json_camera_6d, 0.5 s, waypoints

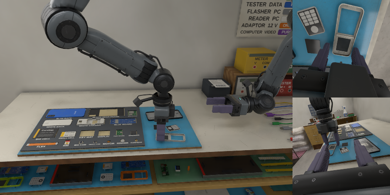R 262 29 911, -100 1 -9, -9 -40 91, 59. L 54 132 865, -1 91 41, -7 41 -91, 55. Base. Camera 499, 1 -91 -40
{"right": {"position": [0.262, 0.029, 0.911], "rotation": [0.023, -0.915, -0.402, -0.087, -0.402, 0.911], "gripper": 0.059}, "left": {"position": [0.054, 0.132, 0.865], "rotation": [0.998, 0.037, -0.057, -0.067, 0.409, -0.910], "gripper": 0.055}, "base": [0.000, 0.000, 0.000]}

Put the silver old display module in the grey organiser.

{"right": {"position": [0.261, 0.029, 0.911], "rotation": [0.023, -0.915, -0.402, -0.087, -0.403, 0.911], "gripper": 0.059}, "left": {"position": [0.037, 0.092, 0.920], "rotation": [1.000, 0.001, 0.020, 0.018, 0.408, -0.913], "gripper": 0.040}, "base": [0.000, 0.000, 0.000]}
